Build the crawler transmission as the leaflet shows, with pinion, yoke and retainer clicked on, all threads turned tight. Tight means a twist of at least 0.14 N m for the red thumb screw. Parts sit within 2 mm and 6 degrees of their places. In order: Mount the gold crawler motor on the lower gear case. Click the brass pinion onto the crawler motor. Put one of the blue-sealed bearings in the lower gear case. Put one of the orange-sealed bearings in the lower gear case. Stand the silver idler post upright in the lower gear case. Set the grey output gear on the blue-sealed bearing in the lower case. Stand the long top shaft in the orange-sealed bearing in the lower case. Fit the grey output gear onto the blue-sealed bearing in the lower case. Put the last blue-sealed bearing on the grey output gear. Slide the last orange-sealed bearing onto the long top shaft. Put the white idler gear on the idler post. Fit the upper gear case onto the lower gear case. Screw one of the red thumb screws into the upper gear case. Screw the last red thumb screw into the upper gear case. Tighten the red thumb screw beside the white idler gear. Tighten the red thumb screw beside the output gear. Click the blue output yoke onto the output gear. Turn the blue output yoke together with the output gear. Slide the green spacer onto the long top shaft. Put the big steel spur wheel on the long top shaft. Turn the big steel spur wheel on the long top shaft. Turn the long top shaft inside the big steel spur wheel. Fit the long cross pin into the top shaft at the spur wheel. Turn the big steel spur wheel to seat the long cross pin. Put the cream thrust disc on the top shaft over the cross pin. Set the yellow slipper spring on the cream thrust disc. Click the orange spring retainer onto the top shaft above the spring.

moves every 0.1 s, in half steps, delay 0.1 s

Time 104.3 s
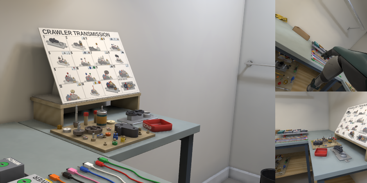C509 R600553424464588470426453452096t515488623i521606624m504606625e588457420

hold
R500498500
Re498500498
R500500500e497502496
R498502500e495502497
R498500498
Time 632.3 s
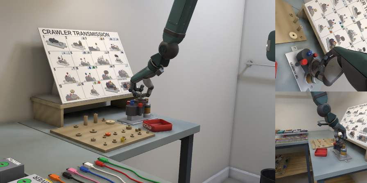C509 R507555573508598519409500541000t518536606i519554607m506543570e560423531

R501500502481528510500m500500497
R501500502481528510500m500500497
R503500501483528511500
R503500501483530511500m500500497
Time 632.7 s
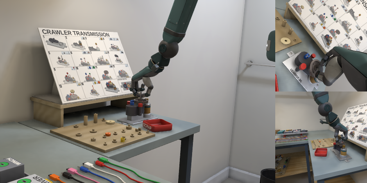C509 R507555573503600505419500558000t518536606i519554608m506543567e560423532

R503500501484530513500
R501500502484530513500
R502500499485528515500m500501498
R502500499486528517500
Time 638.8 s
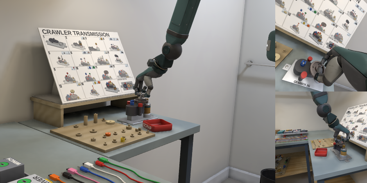C509 R507555573487599490441500580004t517532606i518559608m506543573e561424533

Rt500504500i500495500
Rt500503500i501495500
Rt500503500i501495500
Rt500500499i500499499
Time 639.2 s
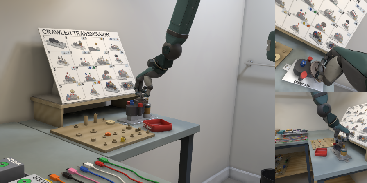C509 R507555573487599490441500580000t517535607i519554609m506543574e561423533

Rt500502497i500498497m500500498
Rt501504497i501497497m500500497
R500500500502498499500t501504498m500500497
R500498500504490495500t501505498i501495498m500500497
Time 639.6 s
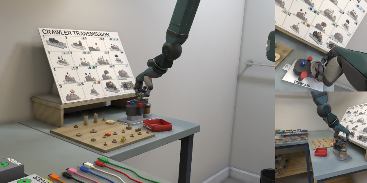C509 R507555573487599490440500580000t518536606i519554607m507544571e561424533

R499498498510480488500m500500497
R497498499513476486500m500500497
R497500499513474486500m500500497
R499500498514474488500m500500497
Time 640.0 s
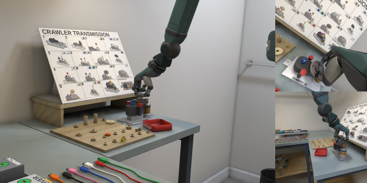C509 R507555573497600496428500570000t518536606i519554608m507544568e561423533

R499500498514474488500
R500500500514474488500m500500497
R500500500515474490500
R499500498515474490500
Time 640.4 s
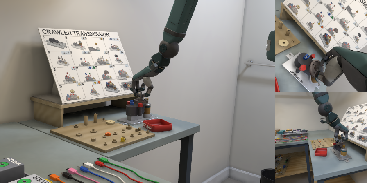C509 R507555573505600507417500555000t518536606i519554608m507544564e560423532

R499500498514478492500m500501498
R500500500502496499500
R500500500491514505500
R501500502489516506500
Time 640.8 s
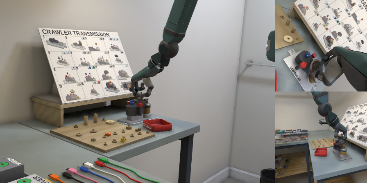C509 R507555573506599510414500552000t518536606i519554608m507545563e560423532

hold
hold
Rt500503499i500496498
Rt500501500i500499500
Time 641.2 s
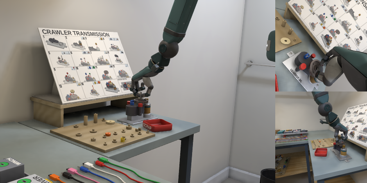C509 R507555573505600508416500554000t518536606i519554608m507545562e560423532

Rt500499500i500501500
Rt500496501i500503500
Rt500495501i500505500
R500500500t499484500i498519499m500499505
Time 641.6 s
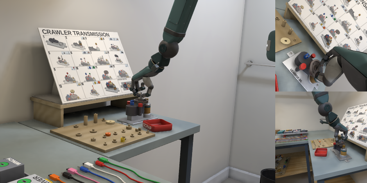C509 R507555573505600508416500554004t518532607i519557608m507545562e560423532

Rt499489499m500499506
Rt499492499i498512499m500501507
Ri499503500m500500506
Rm500500505
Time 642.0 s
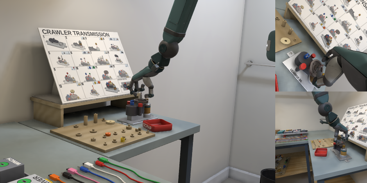C509 R507555573505600508416500554024t516520606i517573607m507544570e560423532

Rm500499504
hold
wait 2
R500498500
R500492500496504502500
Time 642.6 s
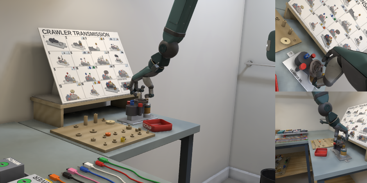C509 R507555573505600508416500554023t517520606i517573607m507543574e560423532

R500484500495508503500
R500478500494512506500
R503474501494512506500
R503474501493512504500
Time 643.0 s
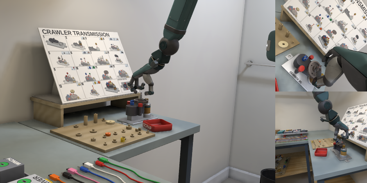C509 R507551573502600503420500560023t517520606i517573607m507543574e562420531

R504478503493512504500
R508486507495510503500
R513494511498506501500
R509498509
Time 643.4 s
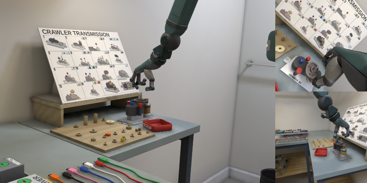C509 R509548574500600500424500566023t517520606i517573607m507543574e564417531

hold
hold
hold
hold
R497500499504492498500t501511500i501489500
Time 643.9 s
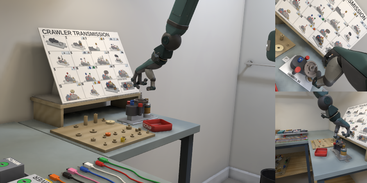C509 R509548574500600500425500566023t517520606i517573607m507543574e564417531

R495500496509484495500
R492500493511478492500t501510500i501493500
R492500493513476491500i500498500
R493508495511478492500t499495500i500499500m500500499
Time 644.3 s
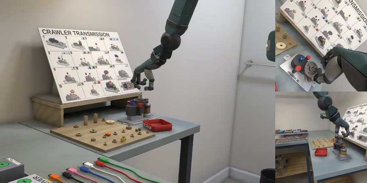C509 R508548574504600506418500557008t517531606i518564608m507543574e563417530

R494520494511482494500t500496500i500498500m499500500
R495534496507488496500t500501500i500498500
R499540498t500503500m500500501
R500528500t500504500
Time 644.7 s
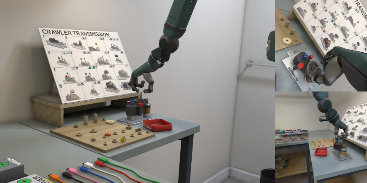C509 R507553573507599513412500547008t517530606i518562608m506543574e560422531

Rt500501499i500498499m500501500
Rt500502500i500499500
Rt500501499i500498499
Rt500503500i500496500
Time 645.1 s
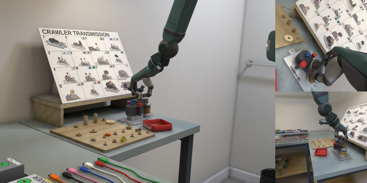C509 R507555573507599514412500547005t517532606i518561607m506544574e560423532

Rt500504500m500500501
Ri500496501
Rt500503500i500495500
Rt500497500
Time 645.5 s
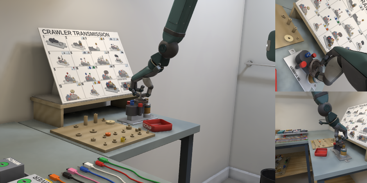C509 R507555573507599513412500547000t517536606i518557608m506544574e560423532

Rt500498500i500499500
Rt501501499i501499499m500500499
Rt501504498i501497497m500500497
R500500500498502501500t501505498i501495497
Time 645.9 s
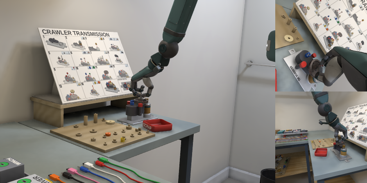C509 R507555573507599513412500547000t518535606i519555608m506544574e560423532

R500500500493512504500m500500497
R501500502486522508500m500500497
R501500502483528511500t500504498m500500497
R501500502483530514500m500500497
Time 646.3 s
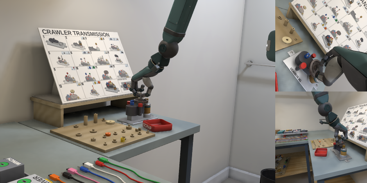C509 R507555573505600506417500556000t518536606i519554607m506544570e560423532

R503500501483530514500m500500497
R503500501483530514500
R503500501485530515500m500500497
R503500501487526514500
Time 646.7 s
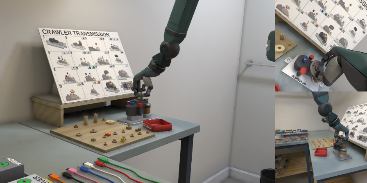C509 R507555573495600494431500573000t517536605i519554607m506544566e561423533

R500498500497506504500m500500497
R497498499507486492500
R497498499509484491500
R500500500m500501499
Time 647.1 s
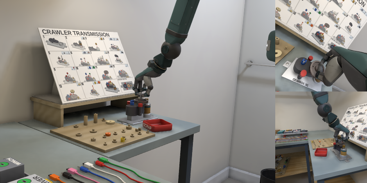C509 R507555573494600494432500573000t517536605i519554607m506544563e561423533

hold
R500500500500500500500
hold
hold
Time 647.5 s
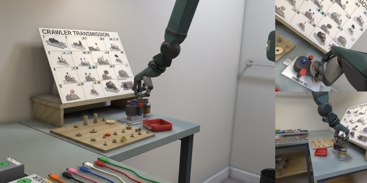C509 R507555573494600495431500572000t517536605i519554607m506545563e561423533

Rt500502499i500498499
Rt500499500i500499500
Rt500498500i500502500
Rt500496501i500505500
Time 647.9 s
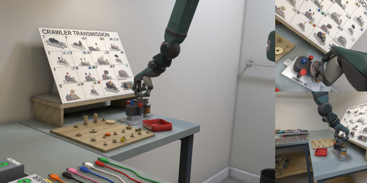C509 R507555573494600495431500572000t517535606i519554608m506545563e561423533

Rt499489500i498513500m500499503
Rt499486501i498518500m500499507
Ri498514500m500498507
Rt500495500i499507500m500499507
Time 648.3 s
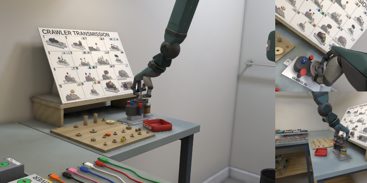C509 R507555573495600495431500572019t516523606i517570608m506544567e561423533

Rt500499500m500500505
hold
Rm500501502
hold
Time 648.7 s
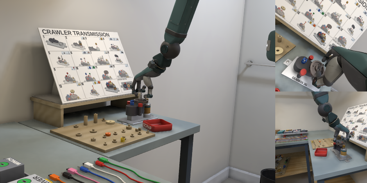C509 R507555573495600495431500572023t516520607i517573608m506543574e561423533

R500498500
hold
R500492500502498499500
R500482500504492495500
R500472500506488494500
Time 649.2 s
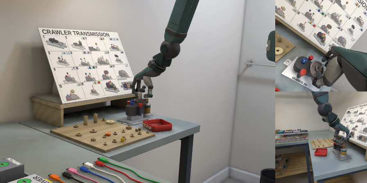C509 R507554573495600495430500572023t516520607i517573608m506544574e561422532

R499466498508486494500
R504472503506490494500
R512482510
R515492510501500497500
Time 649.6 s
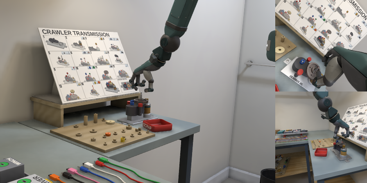C509 R508548573499600500425500566023t516520607i517573608m506544574e563417531

R508498507
hold
hold
hold
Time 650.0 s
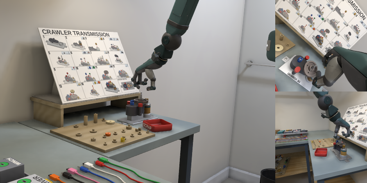C509 R509548575500600500425500566023t516520607i517573608m506544574e564417531

hold
R487498484501496502500
R470498469501494502500
R452500449499490503500
